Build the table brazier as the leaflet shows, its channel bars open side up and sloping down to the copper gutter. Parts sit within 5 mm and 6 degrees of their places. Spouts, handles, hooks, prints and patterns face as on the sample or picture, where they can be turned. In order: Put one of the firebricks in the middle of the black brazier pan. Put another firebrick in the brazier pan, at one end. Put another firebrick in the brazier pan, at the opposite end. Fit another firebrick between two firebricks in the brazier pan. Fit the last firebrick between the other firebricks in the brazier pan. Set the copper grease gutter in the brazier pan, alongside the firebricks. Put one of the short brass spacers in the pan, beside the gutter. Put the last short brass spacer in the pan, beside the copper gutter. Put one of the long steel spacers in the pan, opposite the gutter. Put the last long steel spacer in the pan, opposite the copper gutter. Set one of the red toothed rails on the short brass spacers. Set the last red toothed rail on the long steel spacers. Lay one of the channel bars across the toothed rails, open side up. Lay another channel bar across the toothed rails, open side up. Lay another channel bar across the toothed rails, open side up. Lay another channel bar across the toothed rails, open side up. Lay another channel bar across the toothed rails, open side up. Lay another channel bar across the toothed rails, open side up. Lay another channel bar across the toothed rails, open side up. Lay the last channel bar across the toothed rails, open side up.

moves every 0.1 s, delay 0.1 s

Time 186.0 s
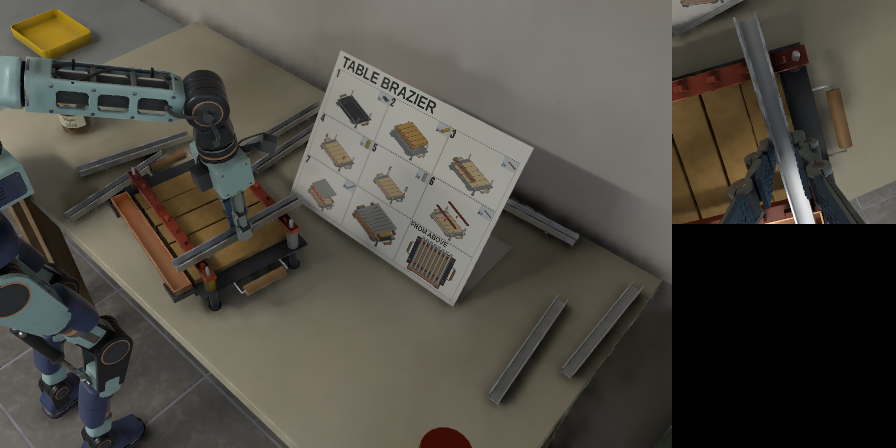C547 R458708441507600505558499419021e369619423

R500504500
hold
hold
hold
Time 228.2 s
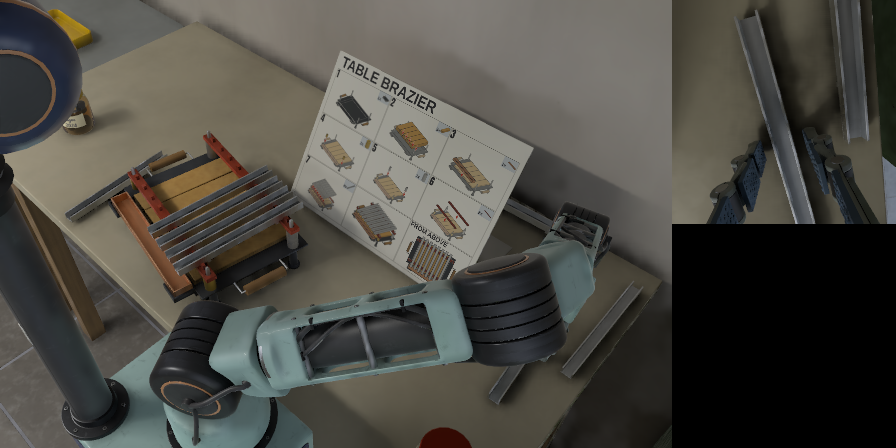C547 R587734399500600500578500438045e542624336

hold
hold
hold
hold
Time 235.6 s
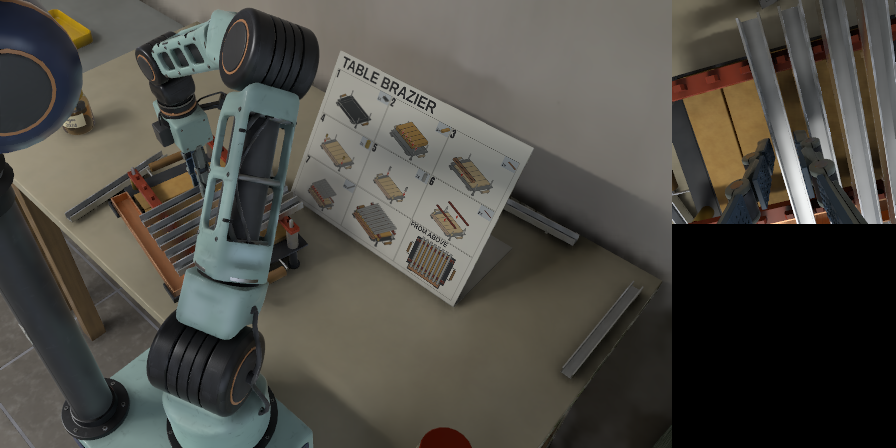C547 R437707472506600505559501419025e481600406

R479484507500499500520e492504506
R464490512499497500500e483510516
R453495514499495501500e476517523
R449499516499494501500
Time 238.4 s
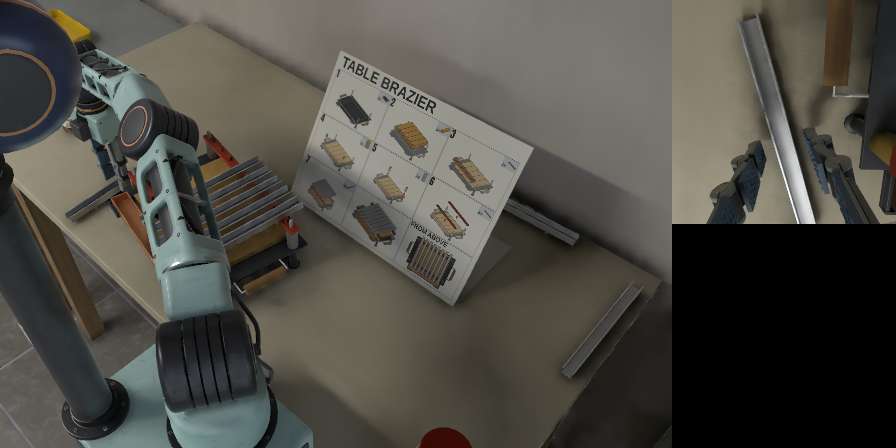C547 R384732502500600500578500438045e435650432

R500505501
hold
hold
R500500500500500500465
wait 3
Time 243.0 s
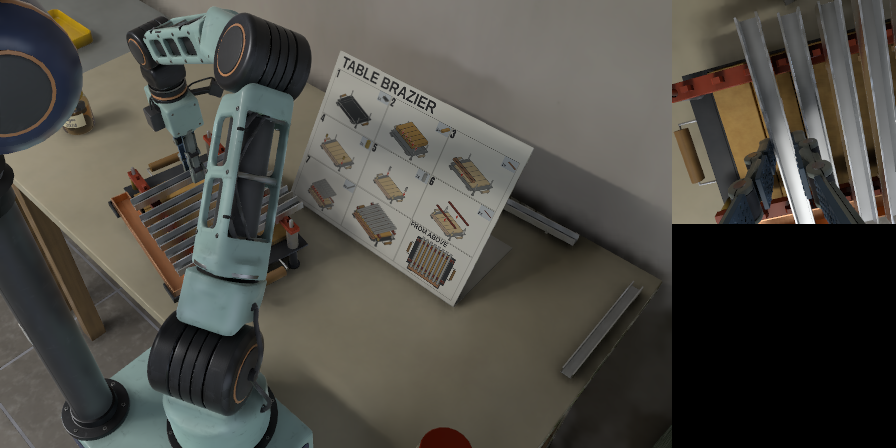C547 R432706479506600505559501419021e479604411

R500504499
R500504499
R500505500
R500504500
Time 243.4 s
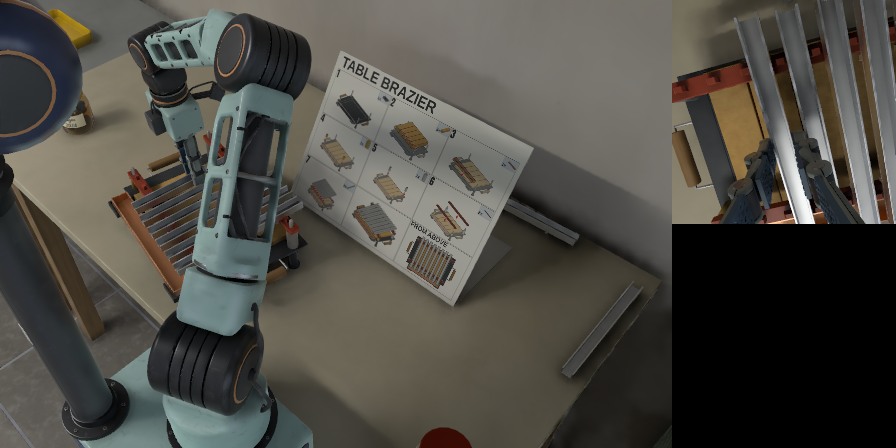C547 R433708479506600506559501419021e479605411

hold
hold
R500500500499500500510
R500500501499500500504
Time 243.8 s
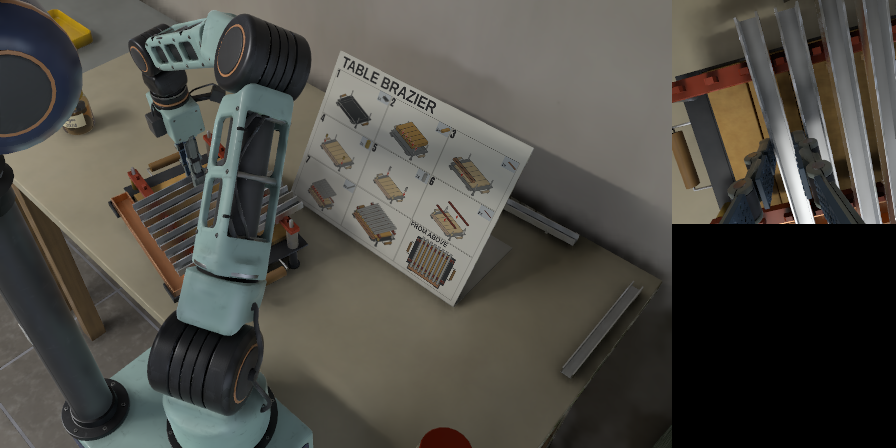C547 R433709479506600505559501419021e479605412

R499500501500500500500
hold
hold
hold
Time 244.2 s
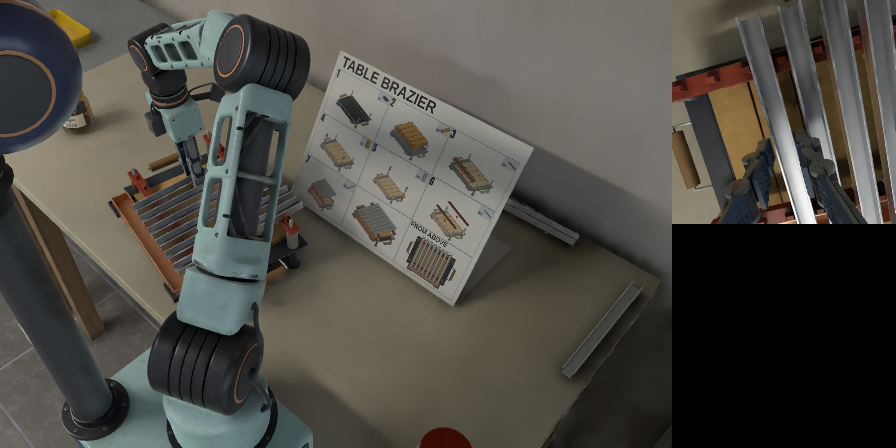C547 R432709479506600505559501419025e478605412

R501493500
R502484499
R508476496e507490489
R517474492500500500520
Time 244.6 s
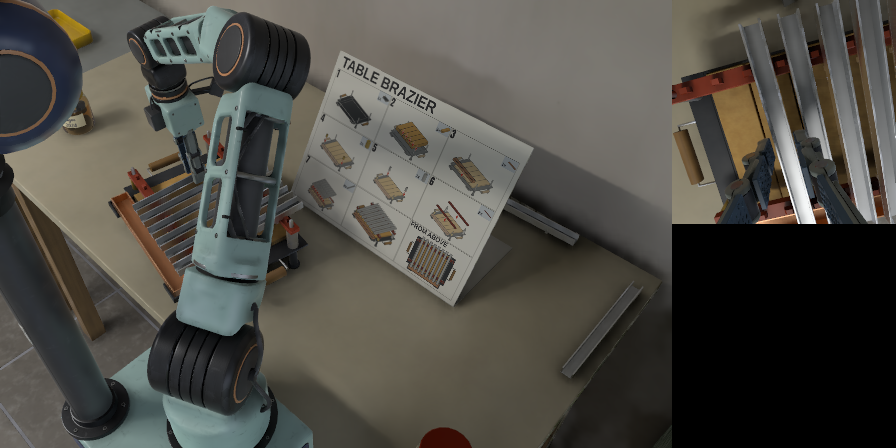C547 R433704479506600505559501419025e479604411

R532479487
R542486483
R548493480499499501500e524485470
R548498479e524489471
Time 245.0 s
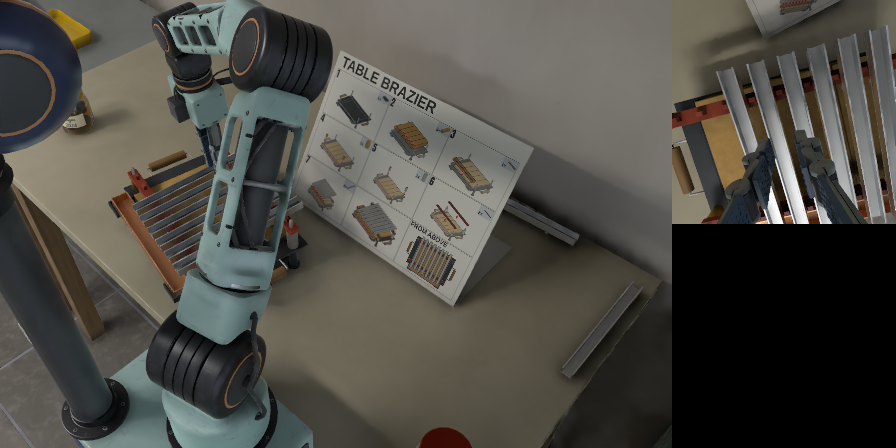C547 R446697474506600506559501419025e485596400

R550502479499499500500
R550504479499499500500
R548504480499498500500
R550504480499498500500e517495475
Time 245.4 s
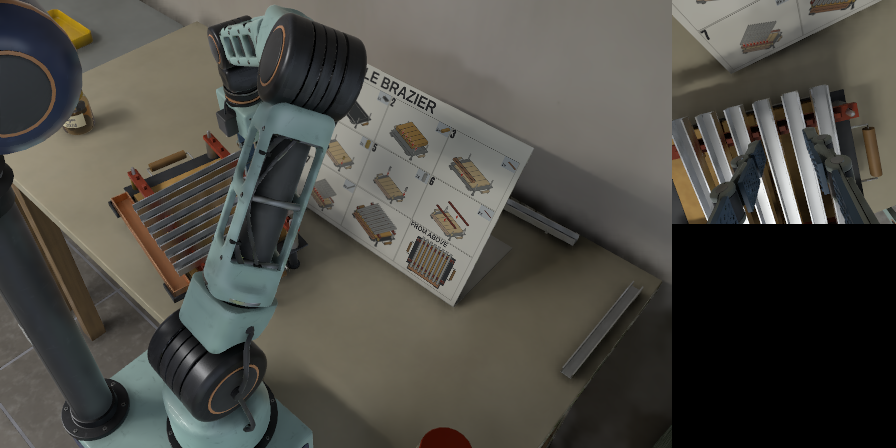C547 R469697463505600505561501421045e494591387

R549504479e517497476
R549504480499499500500
R548504480
R549504479499499500500
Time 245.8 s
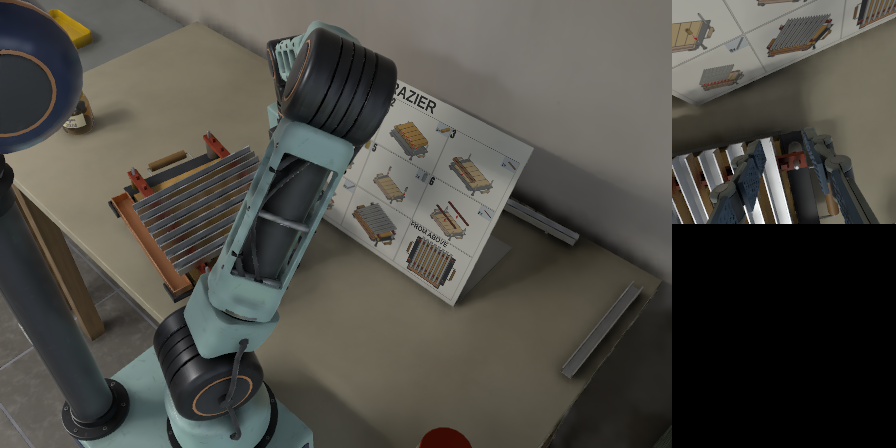C547 R491699454504600504563501422045e501589375

R550504479499498500500e516502480
R549505480499498500500
R549505480499499500500
R548504479499499500500
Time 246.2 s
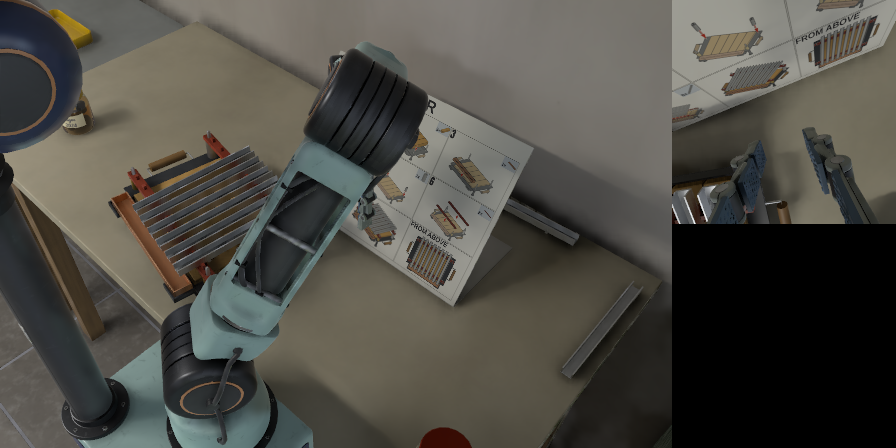C547 R513701445503600504564501424045e507590366

R549504479499499500500e517508483
R550504480499499500500
R549504480499498500500
R549504480
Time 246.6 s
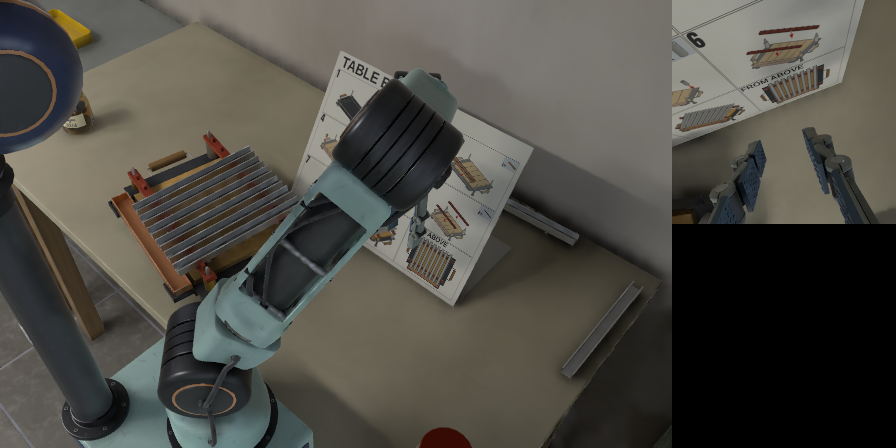C547 R534703435502600502566500425045e514593358

R549505479499499500500e519513486
R549505480500498500500
R549504480500498500500
R549504480499499500500
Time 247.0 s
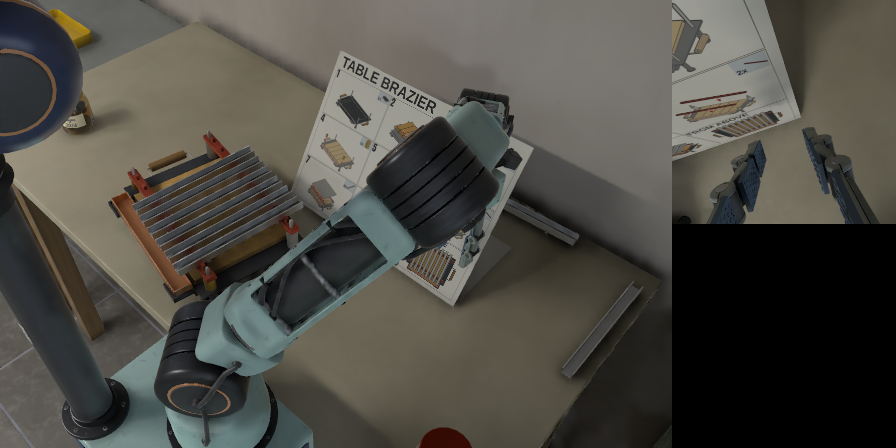C547 R555705426501600502568501427045e522598352

R548504480499499500500e518518491
R549505480e518519490
R548506480500498500500e518520493
R549507479e518521496
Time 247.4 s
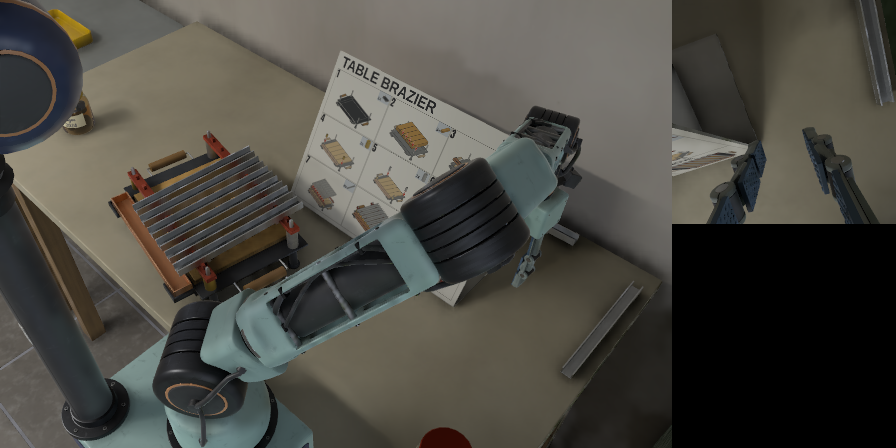C547 R577706417500600501569501428045e530606347

R549509480499499499500e518523498
R548512481499499499500
R546516482499498500500
R545521482
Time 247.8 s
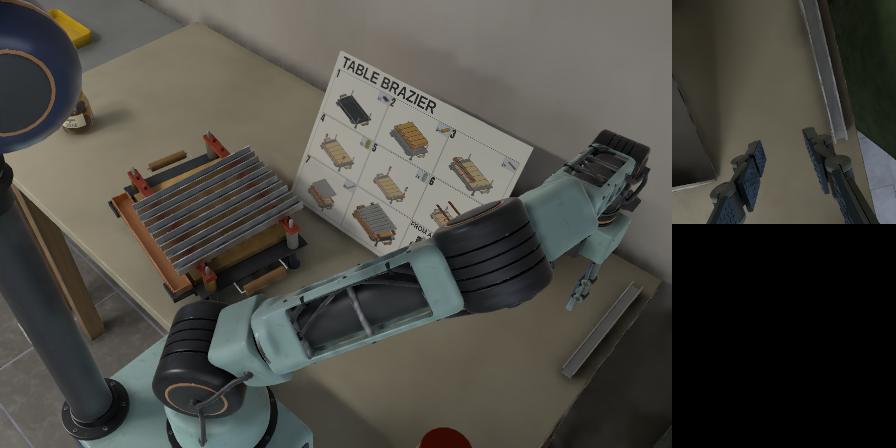C547 R598711407499600500571501429045e538617346

R538527484
R528530489
R516527494
R507519498e505513498
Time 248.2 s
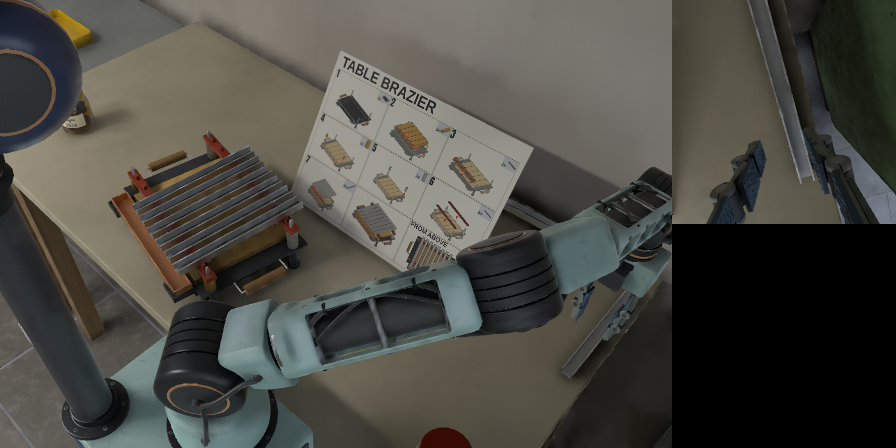C547 R612723401499600500571501430045e546630349

R502509500
R500503500
hold
hold
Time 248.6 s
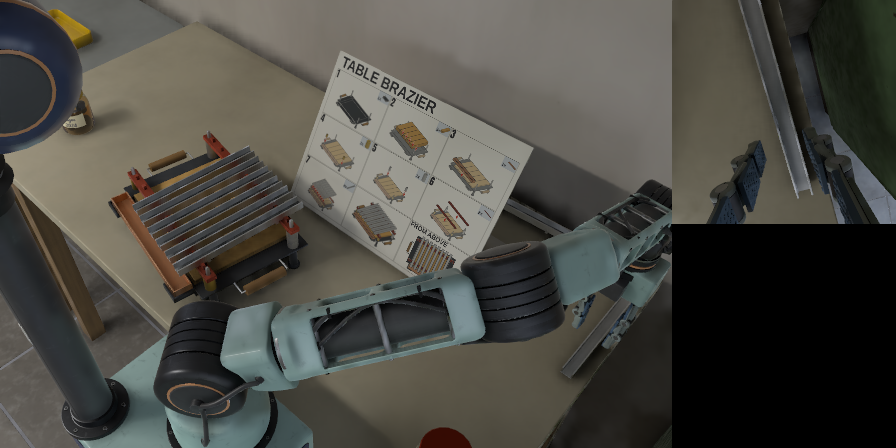C547 R613727401500600500571500430045e547634349

R505501504
R511503509
R517506516500499500500
R521508518
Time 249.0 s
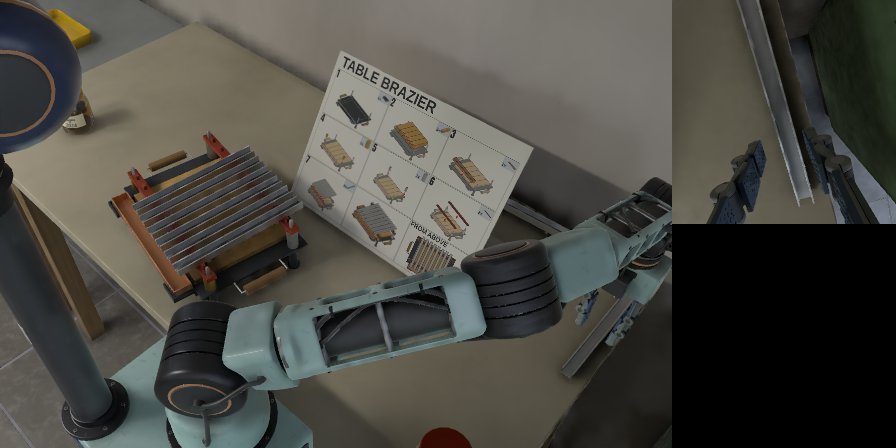C547 R617727403500600500571500430045e548636351

R517511514
R510513508
R504512503
R502510501
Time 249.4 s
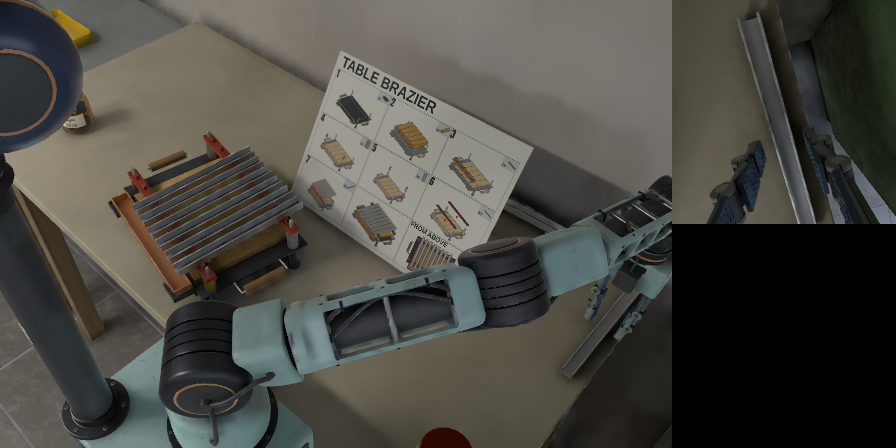C547 R623732408499600500572500430045e550647362

hold
hold
hold
R500500500500500500465
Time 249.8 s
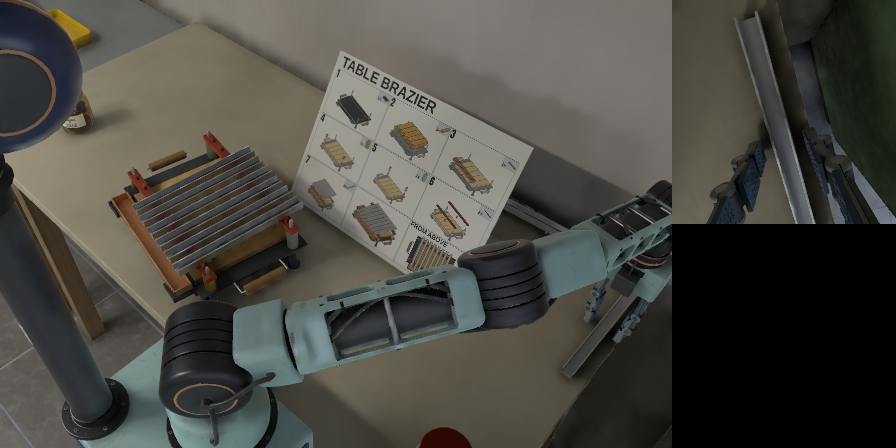C547 R623734409500600500572500430045e550648363

hold
hold
hold
hold
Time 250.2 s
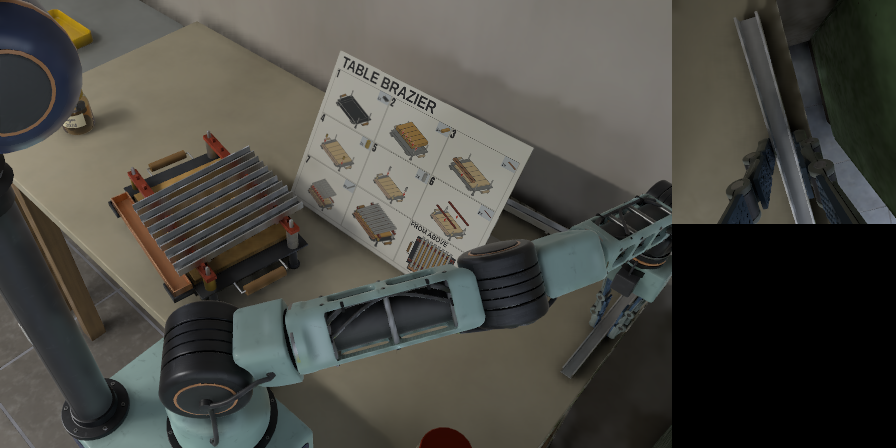C547 R623734409500600500572500430021e550649363

hold
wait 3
Re501505494
Re503510491
Re503510490
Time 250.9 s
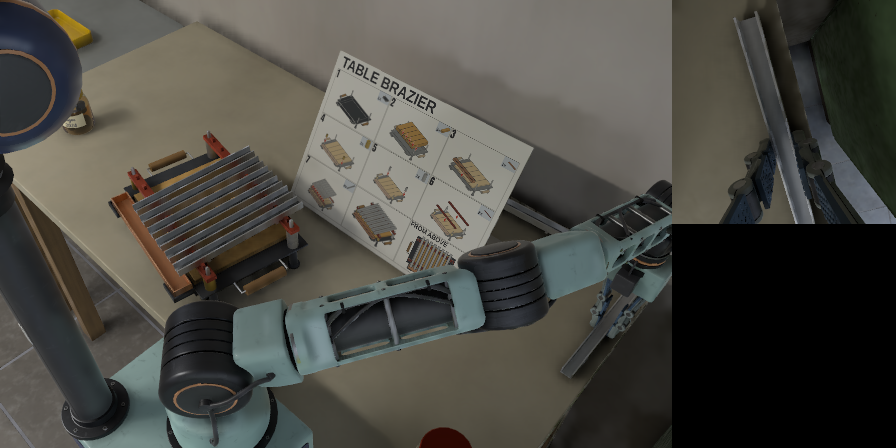C547 R623734409500600500572500431021e550649362

Re502509493
R499494500
R498485499
R487477498
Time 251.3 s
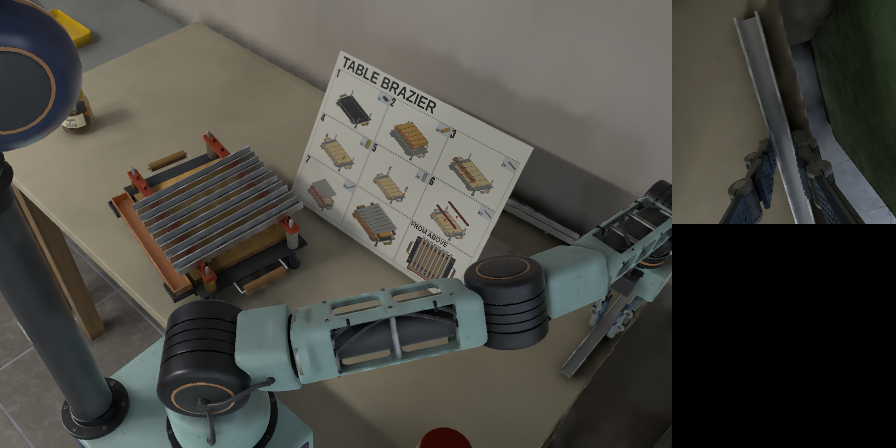C547 R623734409500600500572500431021e551653359

R471476496
R458479493
R450484491501501501500
R446489491
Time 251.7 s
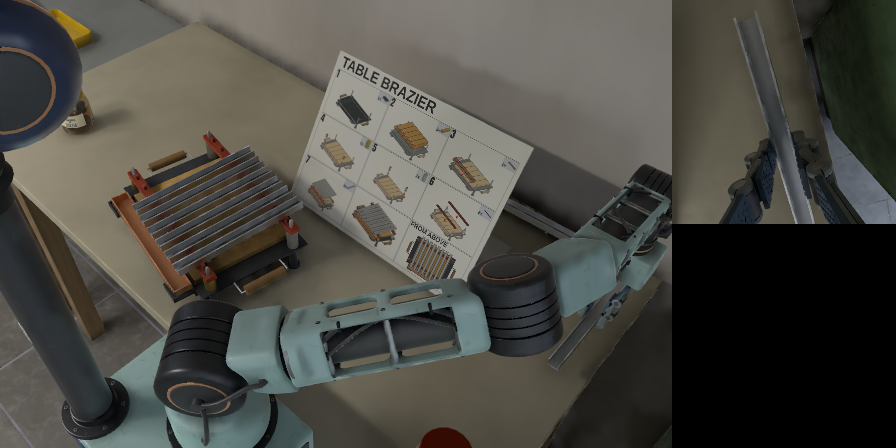C547 R612724407501600500572499430021e549639348

R445490491500501501500e483469469
R445491491500502501500e482472473
R445491491e480471477
R446490491500501501500e479472481
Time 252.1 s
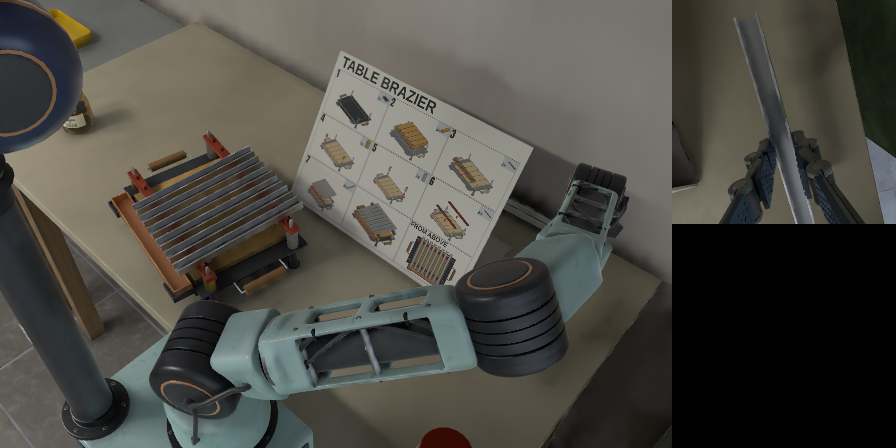C547 R588720404502600500570499429021e541624333

R446491492500501501500e478473484
R446491492500502501500e477474486
R446490493e476474488
R445490495501501501500e475475491
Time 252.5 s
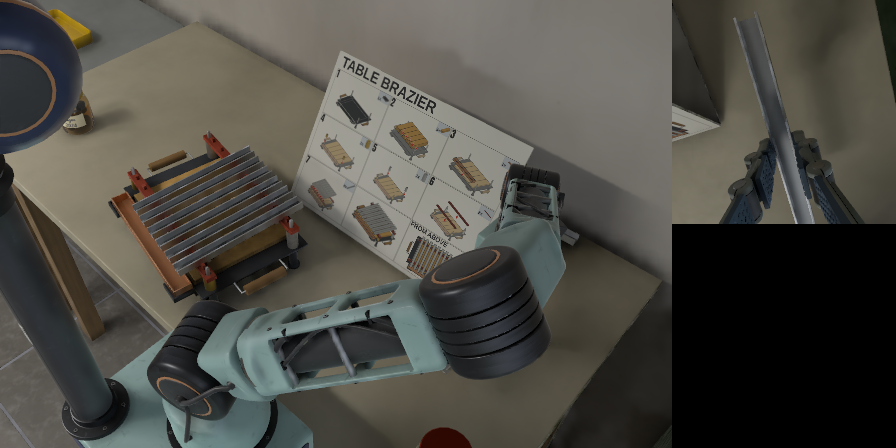C547 R565716400502600501569499428021e531611326

R446491497501501501500e475476494
R445490499500502500500e474477498
R446490502
R447490506500501501500
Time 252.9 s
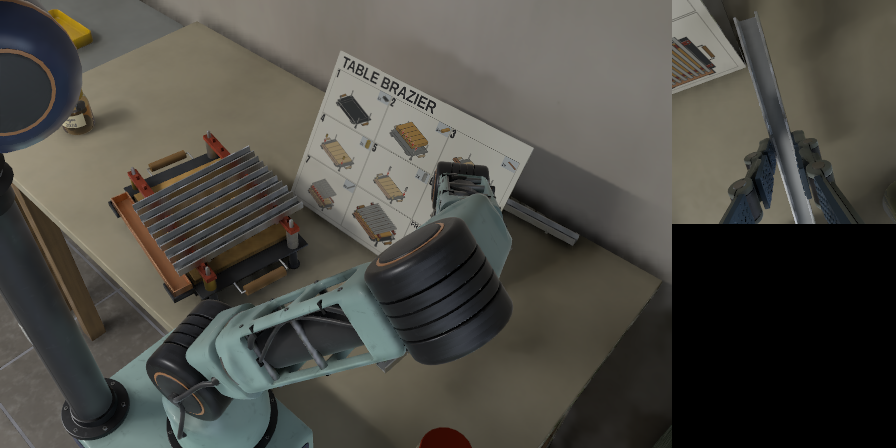C547 R541712399503600502567499426021e519600323

R448489509501501501500
R447489513501501501500e481484510
R447489515501501501500e485487513
R448489520501501501500e486488518
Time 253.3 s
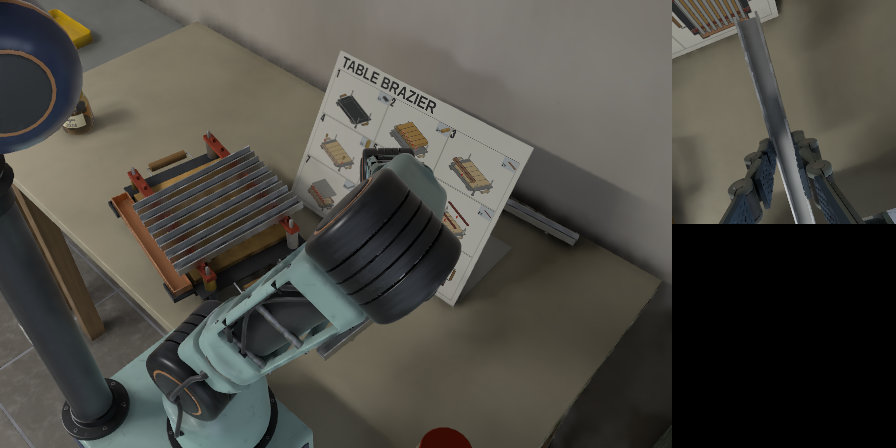C547 R518708402504600502566499425021e509591327

R450489523501502500500e486488523
R452489526e486489528
R453489529501501501500e484489531
R455489532501501501500e481490533
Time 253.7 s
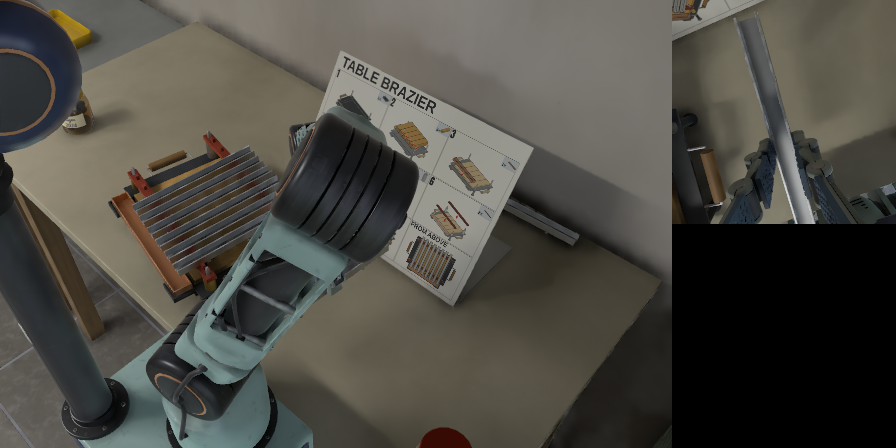C547 R496704411505600502565499424021e501585338

R456489535e482493535
R459489536501501500500e484496535
R463490537e485497534
R465490538502501501500e494502536
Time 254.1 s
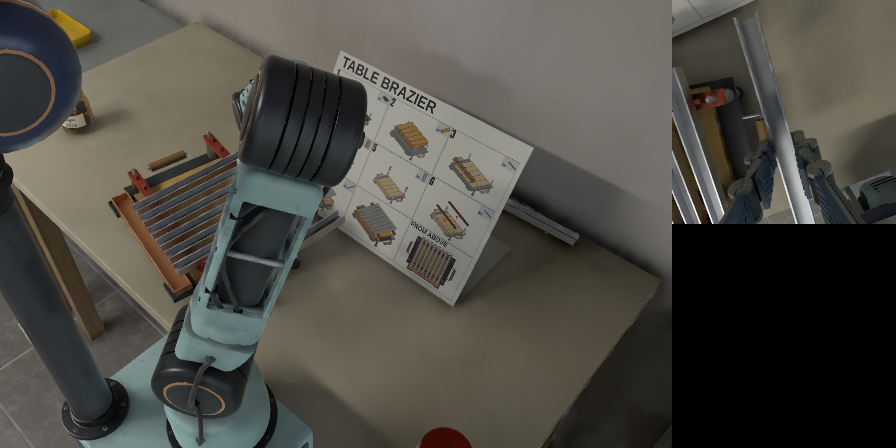C547 R479700423505600502564498423021e493581353

R466491539e501506537
R468492539501501500500e502510539
R465491541501501500500e500513543
R464491543501501499500e497515544
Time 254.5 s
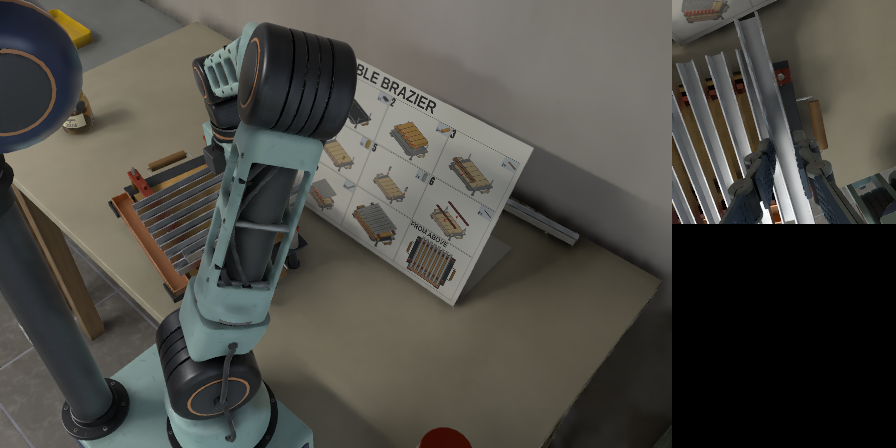C547 R463696442505600503562499421021e491584370

R464491543502501499500e494517545
R465493542502501500500
R465494542
R465498542501501500500
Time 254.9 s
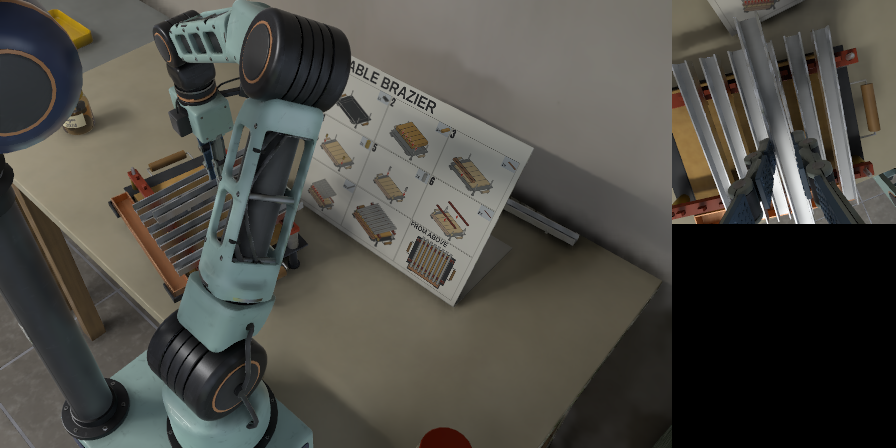C547 R448692461506600504560499420021e489591390

R465502543e480526542
R466509540e480528539
R472517534502500500500e481527533
R480522524
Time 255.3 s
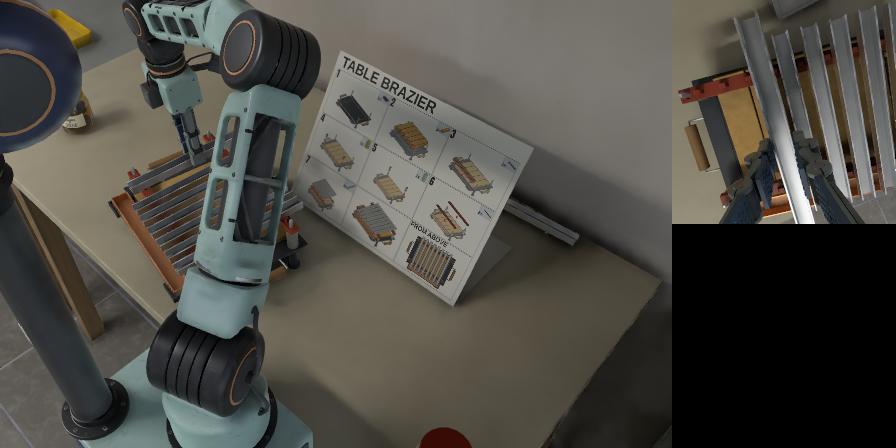C547 R435693477506600503559499419021e480603409

R489521513
R497514504
R500506500
R500501500
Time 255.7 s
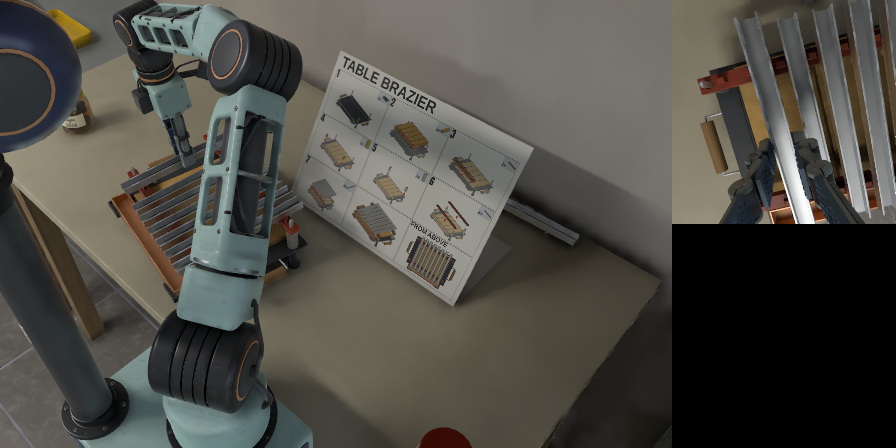C547 R427702486507600505559500419021e476610417

hold
hold
R500500500
R500502500
R500504501
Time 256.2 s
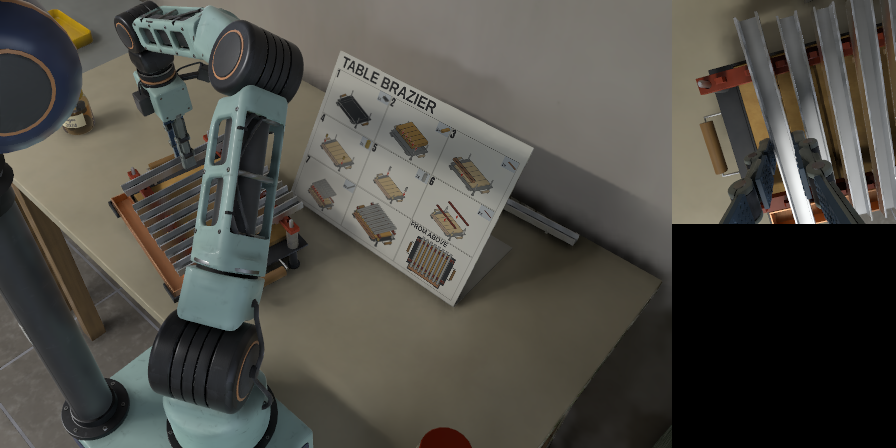C547 R427703486507600505559500419021e476610417

R500504501500500501500
R500504500
R500504499
R500504499
